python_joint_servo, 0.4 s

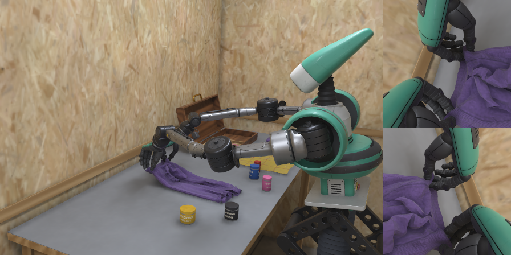R joints 92 17 -94 51 82 -42 -9, 723 -64 69, 18 -15 -97, 73 69 3, 0, tips 16 44 121, 20 60 125, 3 58 124, -13 54 122, -27 55 110. L joints 80 14 -67 48 61 -51 -15, 729 68 68, 17 15 -97, -73 68 -3, 0, tips 17 -44 122, 22 -60 125, 4 -58 125, -13 -53 122, -28 -55 109. Torso joints 225. Base. Camera -141 1411 690, 44 -86 -26, -89 -46 2
right.servo_j([1.610, 0.293, -1.644, 0.891, 1.427, -0.726, -0.163])
right.gripper.move(0.000)
right.move_thumb(0.016, 0.044, 0.121)
right.move_index(0.020, 0.060, 0.125)
right.move_middle(0.003, 0.058, 0.124)
right.move_ring(-0.013, 0.054, 0.122)
right.move_little(-0.027, 0.055, 0.110)
left.servo_j([1.404, 0.243, -1.169, 0.846, 1.070, -0.896, -0.266])
left.gripper.move(0.000)
left.move_thumb(0.017, -0.044, 0.122)
left.move_index(0.022, -0.060, 0.125)
left.move_middle(0.004, -0.058, 0.125)
left.move_ring(-0.013, -0.053, 0.122)
left.move_little(-0.028, -0.055, 0.109)
torso.move(0.225)
base.move(0.000, 0.000, 0.000)

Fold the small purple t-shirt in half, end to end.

right.servo_j([1.714, 0.427, -1.694, 1.164, 1.367, -0.764, 0.023])
right.move_thumb(0.019, 0.067, 0.109)
right.move_index(0.020, 0.043, 0.118)
right.move_middle(0.004, 0.049, 0.121)
left.servo_j([1.410, 0.378, -1.155, 1.127, 1.037, -1.001, -0.131])
left.move_thumb(0.019, -0.067, 0.109)
left.move_index(0.020, -0.041, 0.118)
left.move_middle(0.004, -0.050, 0.121)
left.move_little(-0.028, -0.054, 0.109)
torso.move(0.224)
